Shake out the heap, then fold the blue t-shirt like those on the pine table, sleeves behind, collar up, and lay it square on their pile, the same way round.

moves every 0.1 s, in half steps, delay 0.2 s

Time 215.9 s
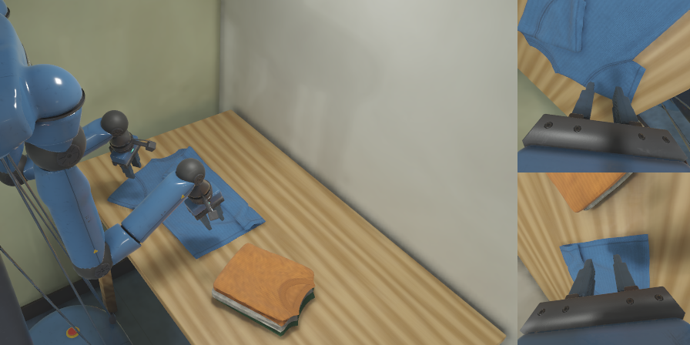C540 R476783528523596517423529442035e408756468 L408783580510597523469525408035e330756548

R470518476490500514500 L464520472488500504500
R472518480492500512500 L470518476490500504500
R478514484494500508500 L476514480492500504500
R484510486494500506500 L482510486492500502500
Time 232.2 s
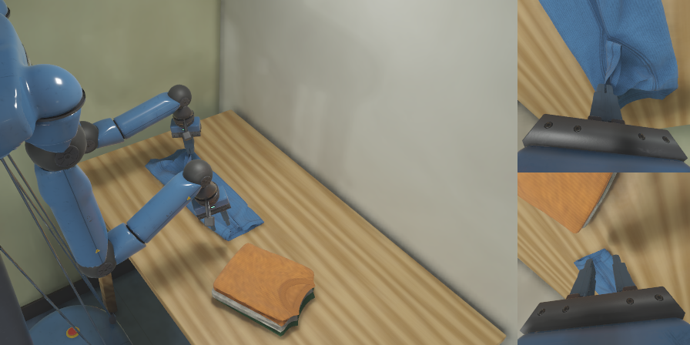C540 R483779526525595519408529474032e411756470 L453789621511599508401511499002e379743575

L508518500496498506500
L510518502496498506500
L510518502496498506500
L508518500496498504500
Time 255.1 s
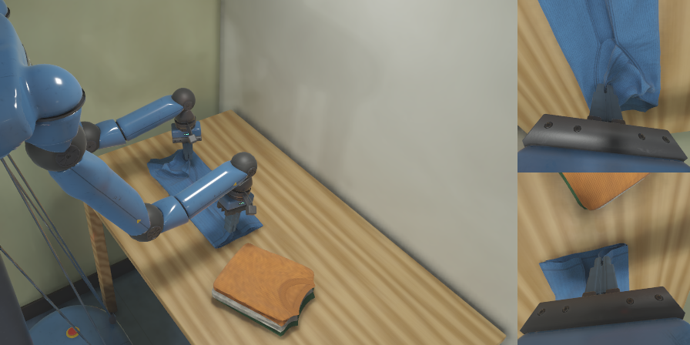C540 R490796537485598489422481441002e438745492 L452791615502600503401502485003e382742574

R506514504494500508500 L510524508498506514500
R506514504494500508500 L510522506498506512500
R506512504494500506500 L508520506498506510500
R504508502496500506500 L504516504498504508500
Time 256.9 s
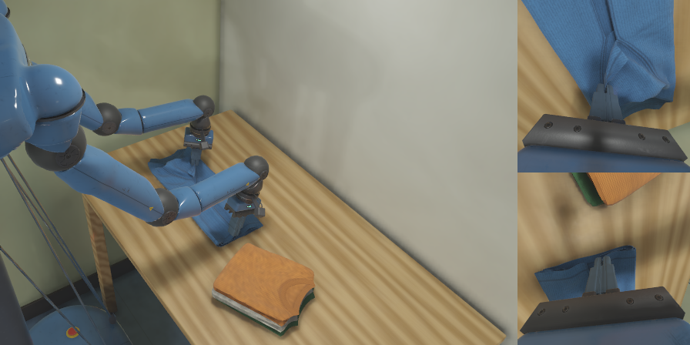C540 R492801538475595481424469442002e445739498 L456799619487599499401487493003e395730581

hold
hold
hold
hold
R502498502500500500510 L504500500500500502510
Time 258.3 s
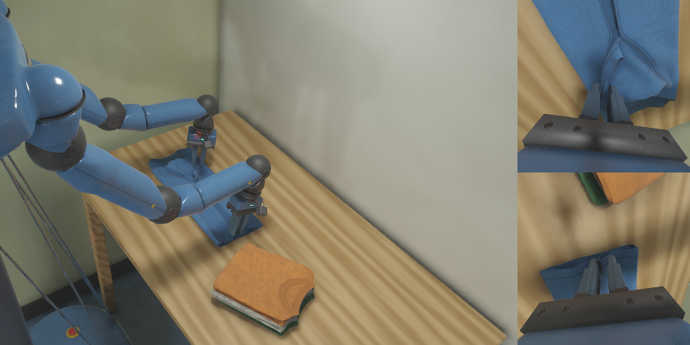C540 R493801539475595481424469442018e446738500 L458799620486599499401486493018e397727583

R504486502504500496500 L502486500
R502486502502500496500 L502484500
R502486502502500494500 L500484500
R502484502504500494500 L500484498
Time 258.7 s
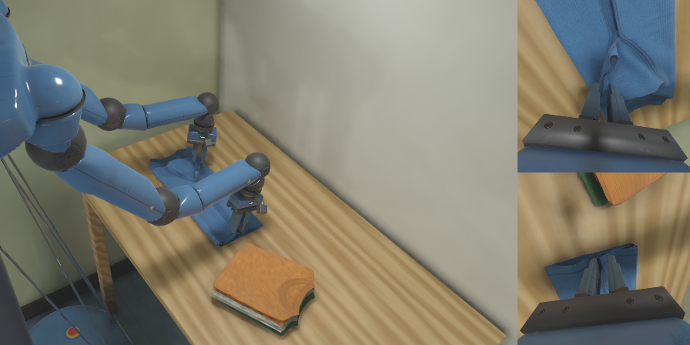C540 R494798540478596484423473442018e445739499 L458796620486599499401486493018e397727582

R504482502506500492500 L502484500
R504482502508500490500 L502482500
R502482502508500490500 L502480500
R500480502508500490500 L502480500
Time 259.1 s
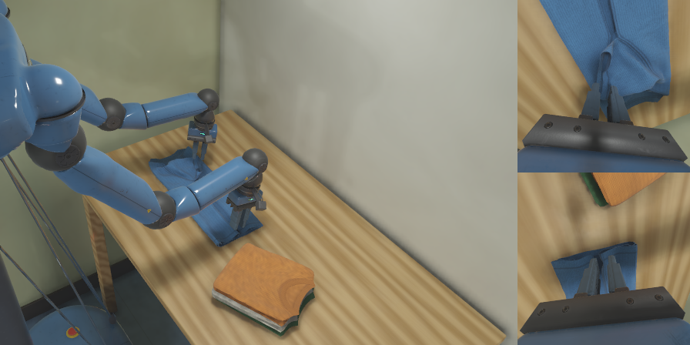C540 R495794540484598488422480441018e443741496 L459792620486599499401486493018e397727582

R500480500508500490500 L502480500
R502482500506500490500 L504482500
R502488500504500494500 L502488498
hold
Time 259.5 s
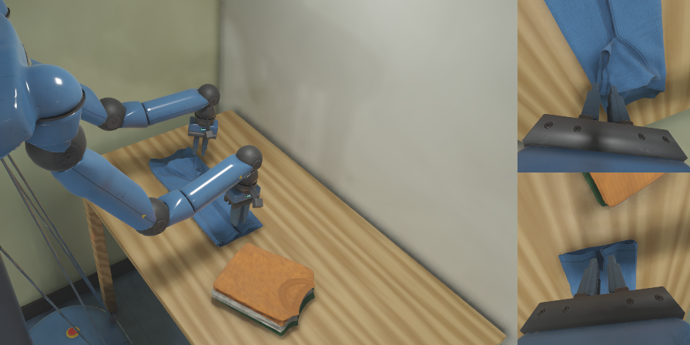C540 R496790541492600494421490440018e439744494 L459788620486599499401486493018e397727582

hold
hold
R498500502
B500499500
R496498504 B500497500
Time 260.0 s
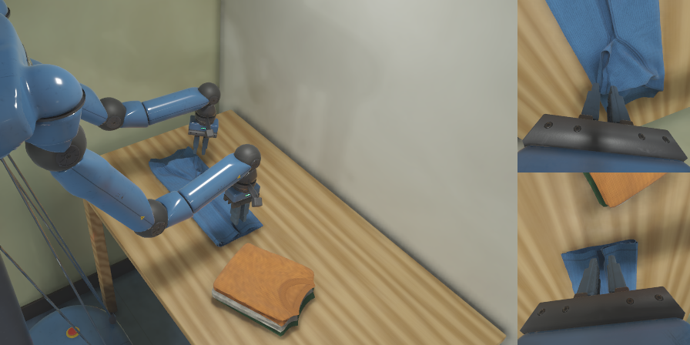C540 R495790541493600495421491440018e439744494 L459788620486599499401486493018e397727582

R496498506 L500500500 B500496500
R494500508 B500495500
R492500510 B500494500
R490500512 B500492500
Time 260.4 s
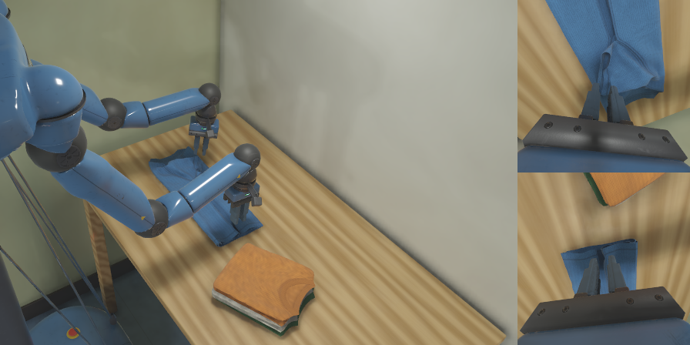C540 R495790541493600495421491440018e440744493 L460788619486599499401486493018e398727581

R490500514 B500491500
R490498516 B500490500
R488498516 B500489500
R486500518 B500488500
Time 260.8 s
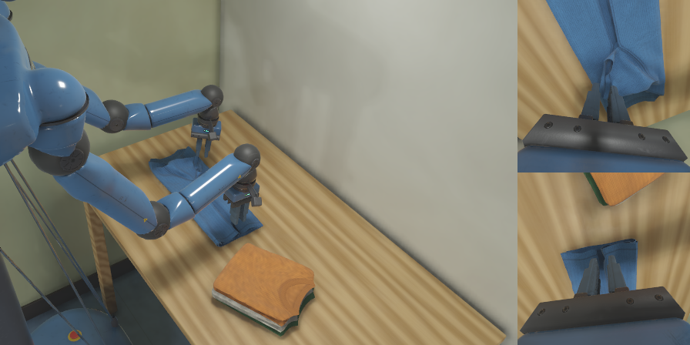C540 R495790541493600495421491440018e441744491 L463788616486599499401486493018e401727578

R484500520 B500488500
R484500522 B500487500
R482500522 B500486500
R482500522 B500485500
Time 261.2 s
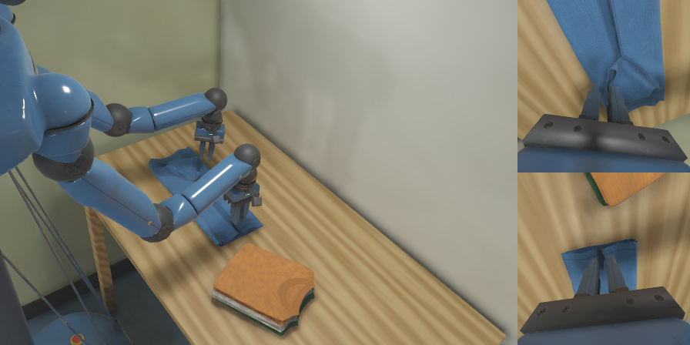C540 R495790541493600495421491440018e444743489 L466788611486599499401486493018e404727574

R482500524 B500484500
R482498526 B500484500
R482498526 B500484500
R482500526 B500484500
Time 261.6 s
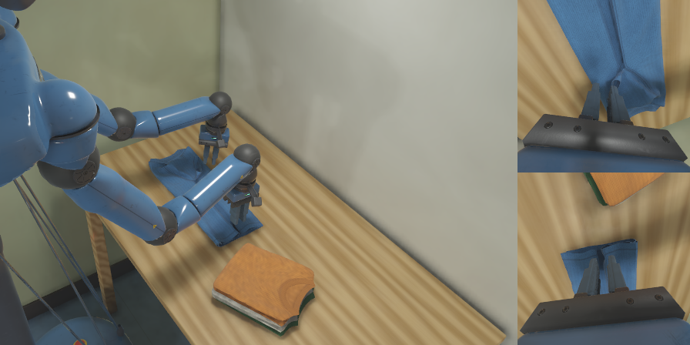C540 R495790541493600495421491440018e447743485 L470788606486599499401486493018e408727568

R480500526 B500484500
R480498526 B500483500
R480498526 B500483500
R482500526 B500484500
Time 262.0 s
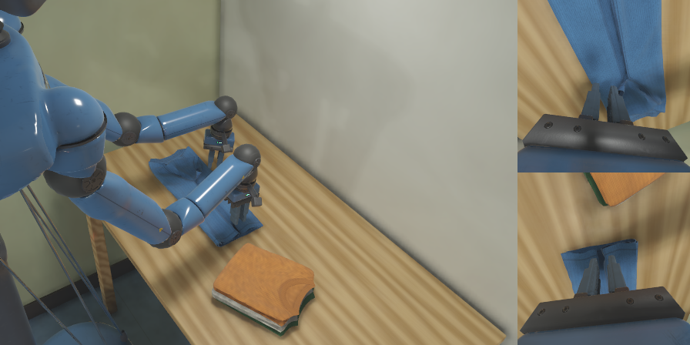C540 R495790541493600495421491440018e450742482 L474788600486599499401486493018e413727562

R482500526 B500484500
R480498526 B500484500
R480498524 B500485501
R484500522 B500486500
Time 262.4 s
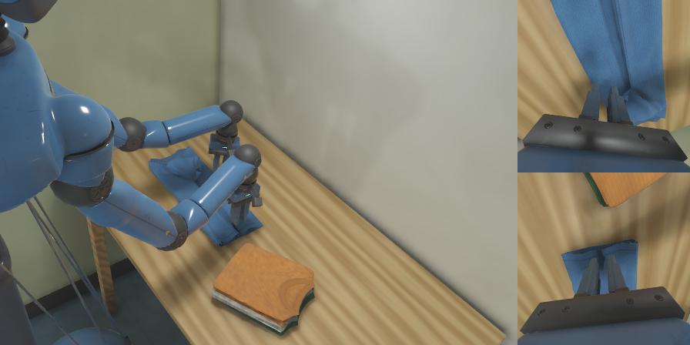C540 R496790541493600495421491440018e453741480 L479788594486599499401486493018e417727557

R484500522 B500486500
R484500522 B500487500
R486498520 B500488500
R486498518 B500489500
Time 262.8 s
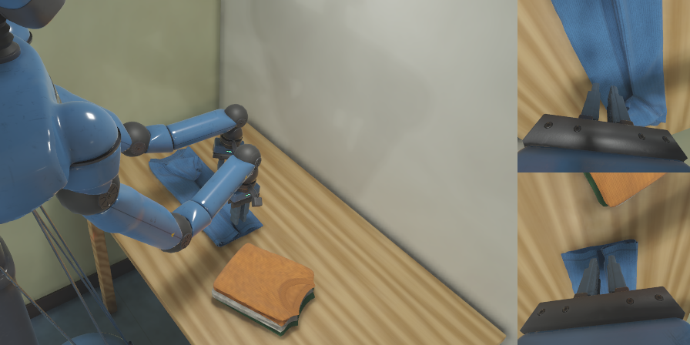C540 R496790541493600495421491440018e456740478 L482788589486599499401486493018e421727552

R486498516 B500489500
R488500514 B500490500
R490500512 B500492500
R492500512 B500493500
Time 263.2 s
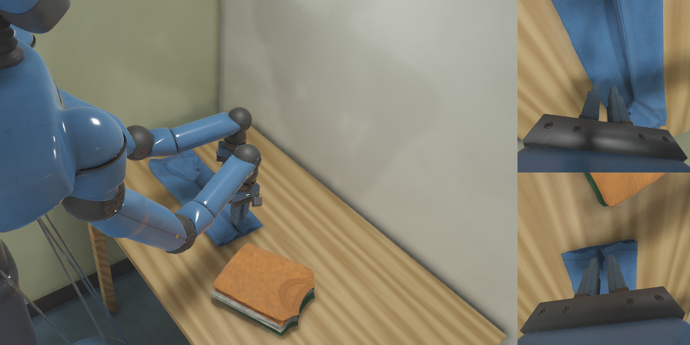C540 R496790541493600495421491440018e458739476 L485788586486599499401486493018e424727548

R492500510 B500494500
R494498508 B500495500
R496498506 B500497500
hold
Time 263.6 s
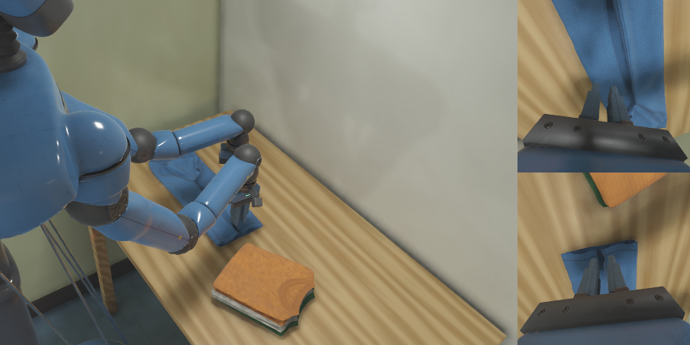C540 R496790541493600495421491440018e459738475 L487788583486599499401486493018e425727546

hold
hold
R496500498502506500500 L500500498500504500503
R494500496504512500504 L502500494500506500504
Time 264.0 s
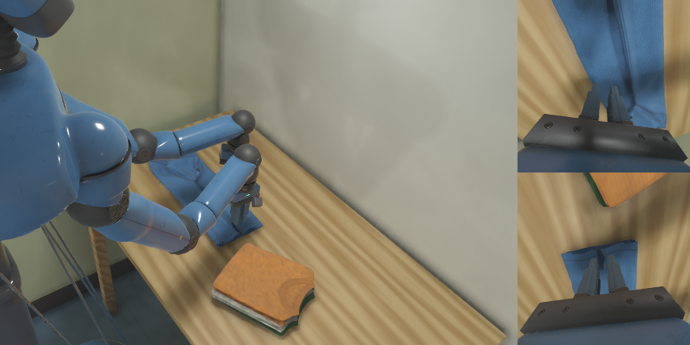C540 R496790541493600495421491440018e460738475 L487788583486599499401486493018e425727545

R494500494504518500500 L506500492502510500500
R492500492504522502505 L506500490502512498506
R490500492506524502500 L506500490500514498500
R488500492508528502500 L506500490500514500500
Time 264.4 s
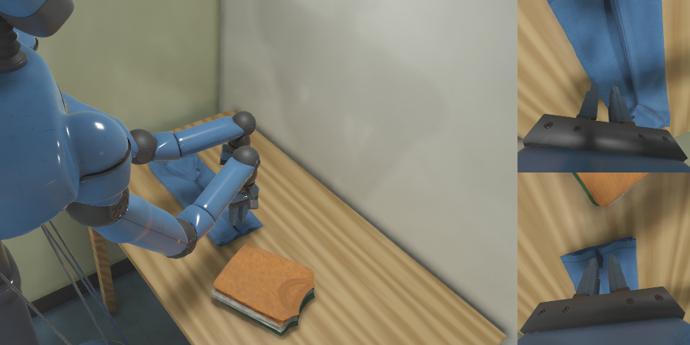C540 R494790540492600499414492450023e458740472 L488788582486599501401486500024e425728544

R488502492508530500500 L510500488502516500500
R488502490508532500504 L510502484502518498503
R488500490510534502500 L510502482502520498500
R488500490510534502500 L512502484502520498500
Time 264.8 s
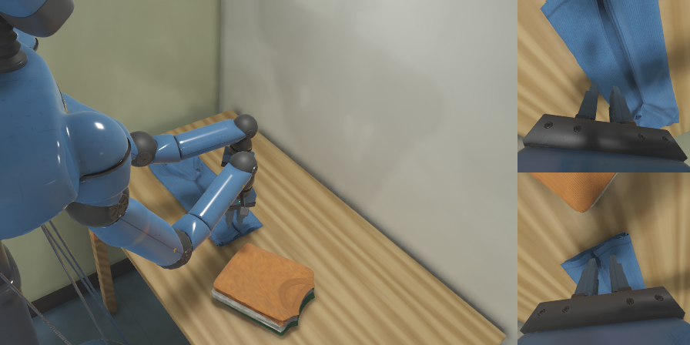C540 R492790538492599507405494471027e455744466 L490788579487599503402487512027e426728542

R488502492508534502500 L512502482502520500500
R488502492508534502504 L510502482500520500504
R490502492510534502500 L512504482500518498500
R490502492508532502500 L512504482502518498500
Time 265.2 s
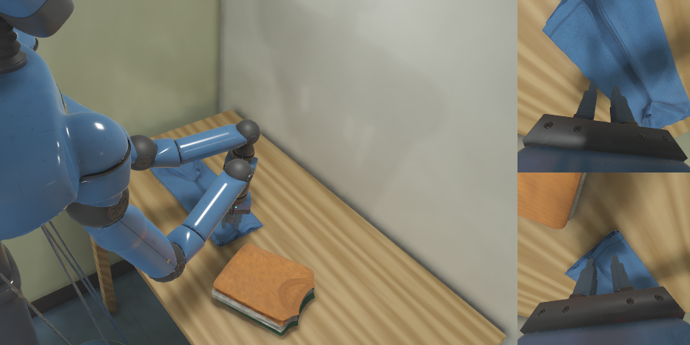C540 R489790536493598516400494496031e452748460 L493789575488599506405487528031e427729540

R492502492508530502500 L512502482502518498500
R492502494508528500503 L512502482502518498503
R494502494508528500500 L512504480502518500500
R494504494506528502500 L514506478500518500500
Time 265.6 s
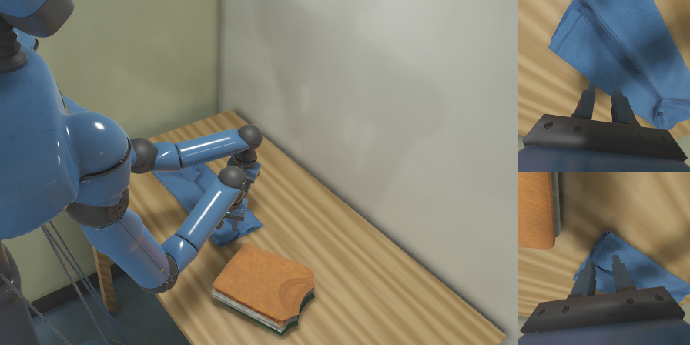C540 R487791534497597523402492520034e448751454 L496790571491599509409488540034e427730537

R494504494506528502500 L516506478500518498500
R494506494508528500500 L516508476502518498500
R494506496508528500500 L516510472502518498500
R494508494508528502503 L518510470502520498504
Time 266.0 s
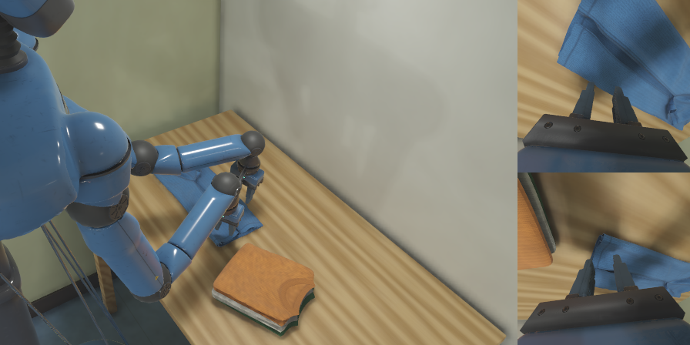C540 R486792533502596529409489540034e445753449 L499792566493599511416488553034e428729534

R496508494508528502500 L520510470502520500500
R496508494506528502504 L520512472500520500505
R496508496506528500500 L518512472500518498500
R496508496508526500506 L518512472502518498500
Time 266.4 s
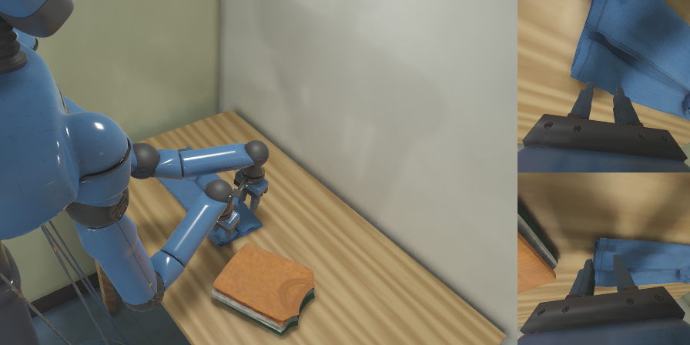C540 R485794532507594533420485558034e442754445 L504794560495599513425488565039e430728531

R496508496508522500500 L516510474502518498500
R496508496506522500500 L516508474500516498500
R498506496504520502500 L516510476500514500500
R498506496504516502500 L514510480502512500503
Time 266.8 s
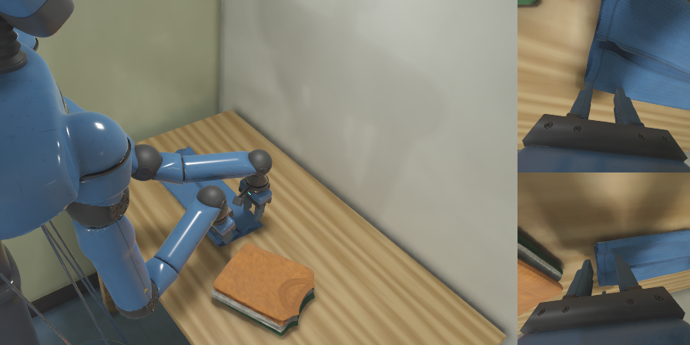C540 R484796531513592536432482571040e439755440 L508797554498599514434488574039e432727528

R498506498504512500500 L510508484502510498500
R498504498504510500503 L508504486500508498500
R498502500502506500500 L504502492
R500500500
